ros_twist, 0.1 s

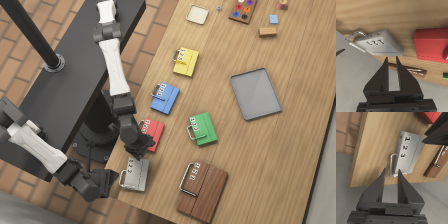R 391 -307 54, 50 18 -85, 78 33 53, 27. L 446 -206 48, 56 -40 -72, 22 91 -34, 18. Camera 698 -394 1372, -16 28 -95, 91 42 -3

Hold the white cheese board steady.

right_twist: {linear: {x: 0.018, y: -0.010, z: -0.019}, angular: {x: -0.07, y: -0.07, z: -0.01}}
right_gripper: {position: 0.018}
left_twist: {linear: {x: 0.019, y: 0.003, z: -0.014}, angular: {x: 0.00, y: -0.07, z: -0.07}}
left_gripper: {position: 0.031}
